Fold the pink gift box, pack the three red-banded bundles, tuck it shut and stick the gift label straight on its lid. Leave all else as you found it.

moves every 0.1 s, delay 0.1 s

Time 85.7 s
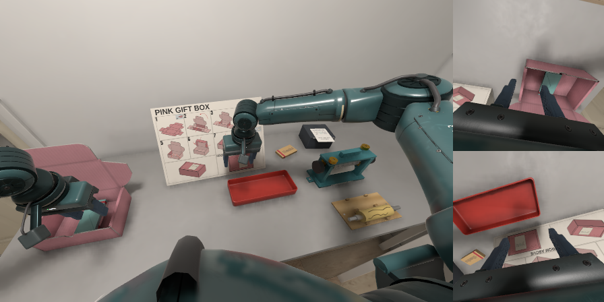C543 R511606350497599517402500481080e582532318 L413600300498598518401501483050e367529234 E489543

B506474499
B505477499
B504480499
B503483499
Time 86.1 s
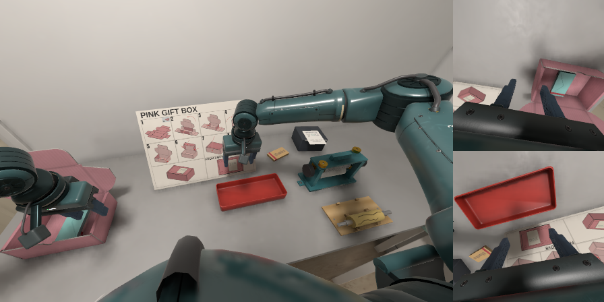C543 R511606350497599517402500481080e581532317 L413600300498598518401501483050e366529234 E489543

B503486499
B503489499
B502492500
hold
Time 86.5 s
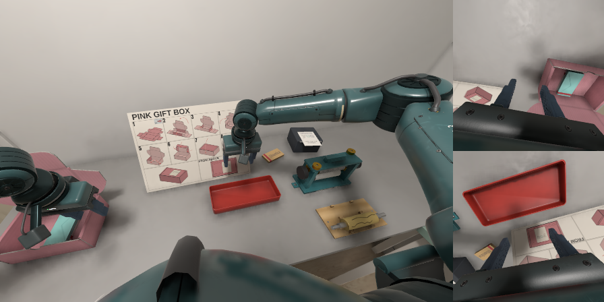C543 R511606350497599517402500481080e582532318 L413600300498598518401501483050e367529234 E489543

hold
hold
hold
hold
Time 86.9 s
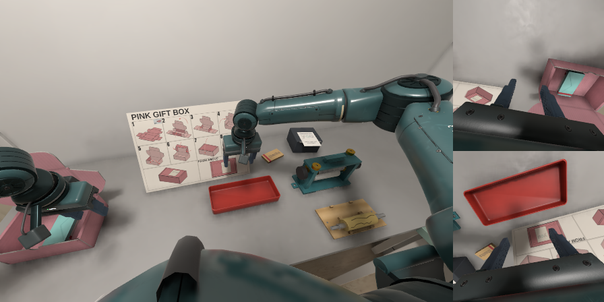C543 R511606350497599517402500481080e582532318 L413600300498598518401501483050e368529234 E489543

R516495508500513500500
R532489516499526500500
R540487519499531500500
R540488519499531500500
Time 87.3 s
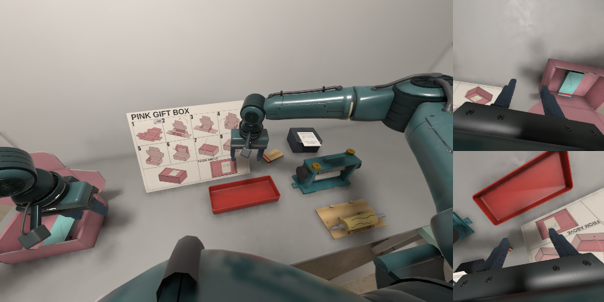C543 R522603356502599516401500511080e588531315 L413600300498598518401501483050e367529234 E489543

R538492521499531500500e513494493
R535496524499530500500
R532505529500528500500
R529514534500526500500
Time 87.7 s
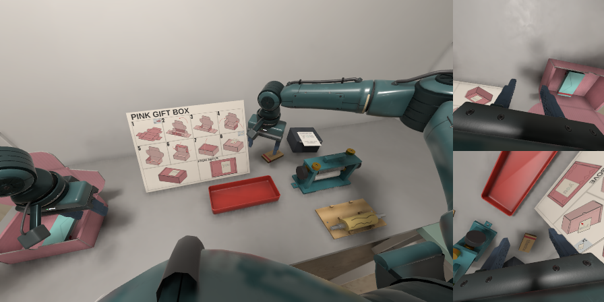C543 R537601366508599513415499553080e592530314 L413599300498598518401501483050e367529234 E489543

R527518536499525500500
R527517536499525500500
R527517536500525500500
R525517533500523500500
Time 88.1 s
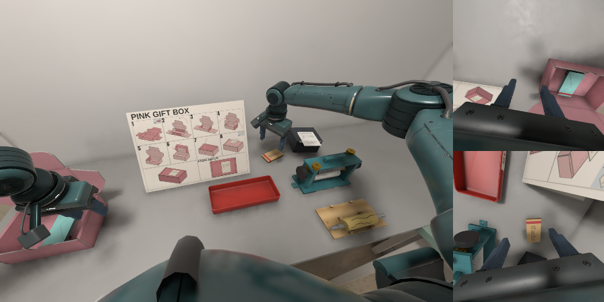C543 R549608381511599508441500581080e586536317 L413599300498598518401501483050e367529234 E489543

R515511521500514500500
R505504508501505500500
hold
hold
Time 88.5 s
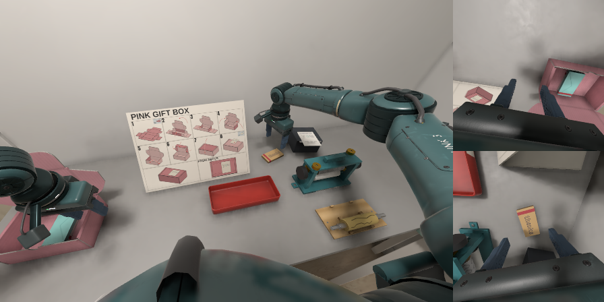C543 R553611386512599507452500588080e582539318 L413599300498598518401501483050e367529234 E489543

hold
hold
R499500500
R499500501
R499500501
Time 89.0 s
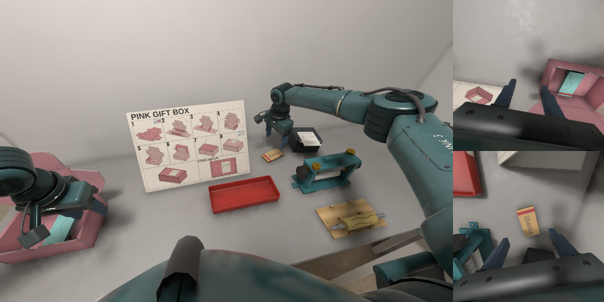C543 R553611386512599507452500588080e582539318 L413599300498598518401501483050e367529234 E489543

hold
hold
R501522503500499500500
R503543506e485521503
R504547505500499500500
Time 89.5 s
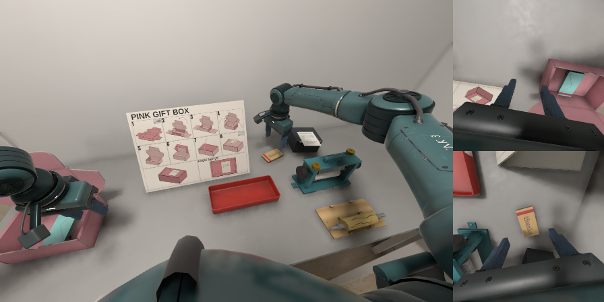C543 R553618387512599507451500587080e578544319 L413599300498598518401501483050e367529234 E489543

R504536504
R503528502
R503523502
R501513502
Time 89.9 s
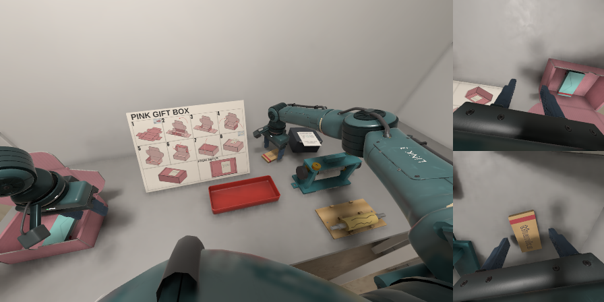C543 R555634389512599507450500587080e573552319 L413599300498598518401501483050e367529234 E489543

hold
hold
R500500500
hold
R500500500500500500465
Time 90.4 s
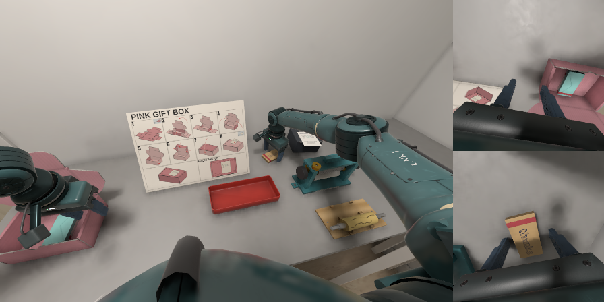C543 R555635389512599507450500587080e573553319 L413599300498598518401501483050e367529234 E489543

hold
hold
hold
hold
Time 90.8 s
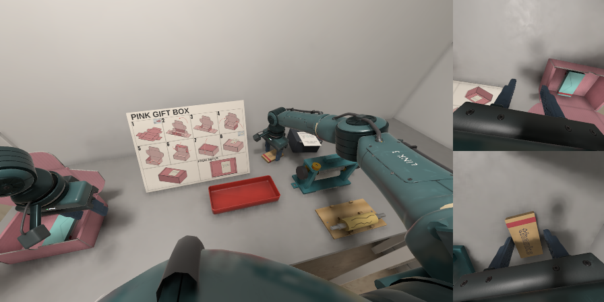C543 R555635389512599507450500587052e573552319 L413599300498598518401501483050e367529234 E489543

hold
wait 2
R500499500
R500494500
R500486500
